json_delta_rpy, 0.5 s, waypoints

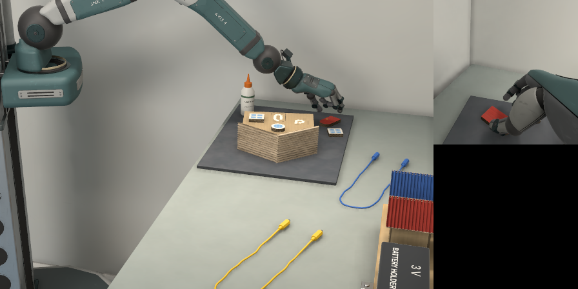R 832 -81 54, 43 32 -85, 77 -62 16, 28, tips 15 17 125, 15 77 125, 6 43 74. Base. Camera 265 -1900 762, 13 91 -40, 99 -13 1

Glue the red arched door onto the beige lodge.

{"arm": {"position": {"x": -0.1, "y": -2.8, "z": -29.7}, "rotation": {"roll": 15.9, "pitch": -1.1, "yaw": -11.7}, "thumb": {"thumb_x": 0.1, "thumb_y": 0.0, "thumb_z": 0.0}, "index": {"index_x": 0.0, "index_y": 0.0, "index_z": 0.4}, "middle": {"middle_x": 0.0, "middle_y": -0.2, "middle_z": -0.6}}}
